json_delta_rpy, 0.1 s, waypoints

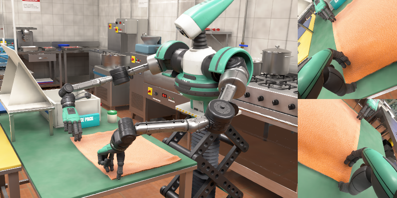R 580 -213 16, 0 1 -100, 10 99 1, 48, tips 15 15 124, 24 78 125, 6 79 125, -10 41 65, -22 40 59. L 582 188 16, 0 -1 -100, -6 100 -1, 48, tips 15 -15 124, 24 -78 126, 6 -78 125, -10 -40 66, -21 -39 60. Base. Camera 1044 1118 548, -53 -82 -24, -84 54 3

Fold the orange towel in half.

{"right": {"position": {"x": 0.5, "y": 4.6, "z": -2.6}, "rotation": {"roll": -0.4, "pitch": 0.3, "yaw": 0.5}, "grip": 0.39, "thumb": {"thumb_x": 0.0, "thumb_y": 6.4, "thumb_z": 0.0}, "index": {"index_x": 0.1, "index_y": -5.7, "index_z": -0.2}, "middle": {"middle_x": 0.0, "middle_y": -5.9, "middle_z": -0.1}, "ring": {"ring_x": 0.0, "ring_y": 0.1, "ring_z": -0.2}, "little": {"little_x": 0.4, "little_y": 0.3, "little_z": -0.8}}, "left": {"position": {"x": 0.2, "y": -4.8, "z": -3.2}, "rotation": {"roll": 0.7, "pitch": 0.4, "yaw": 0.4}, "grip": 0.37, "thumb": {"thumb_x": 0.0, "thumb_y": -6.4, "thumb_z": 0.0}, "index": {"index_x": 0.0, "index_y": 7.9, "index_z": 0.0}, "middle": {"middle_x": 0.0, "middle_y": 6.9, "middle_z": 0.2}, "ring": {"ring_x": -0.1, "ring_y": 0.0, "ring_z": -0.1}, "little": {"little_x": 0.3, "little_y": 0.1, "little_z": 0.1}}, "base": {"forward": -0.2, "left": 0.0, "turn_left": 0.0}}
